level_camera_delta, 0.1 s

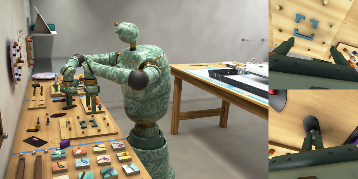R -389 538 1458, 0 100 -1, -79 0 61, 11. L -216 462 1227, -1 100 -1, -40 0 92, 110. Base. Camera 557, 1 28 96, 100 -3 0

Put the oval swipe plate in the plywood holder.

R499472505500500500490 L500500500 B500500500
